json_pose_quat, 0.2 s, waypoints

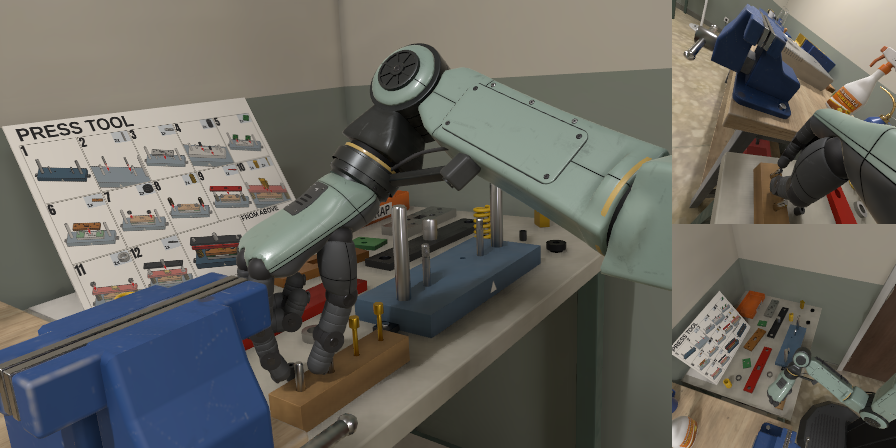R 429 28 57, 5 7 -100, 54 84 8, 6, tips 19 38 149, 21 74 150, 8 52 89, -14 49 80. Base. Camera 76 406 306, 60 -76 -24, -80 -60 -8
{"arm": {"position": [0.429, 0.028, 0.057], "rotation": [0.012, 0.284, 0.958, 0.040], "gripper": 0.006, "thumb": [0.019, 0.038, 0.149], "index": [0.021, 0.074, 0.150], "middle": [0.008, 0.052, 0.089], "ring": [-0.014, 0.049, 0.080]}, "base": [0.000, 0.000, 0.000]}

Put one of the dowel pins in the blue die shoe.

{"arm": {"position": [0.429, 0.028, 0.055], "rotation": [0.013, 0.285, 0.958, 0.040], "thumb": [0.020, 0.038, 0.149], "middle": [0.008, 0.053, 0.089]}}
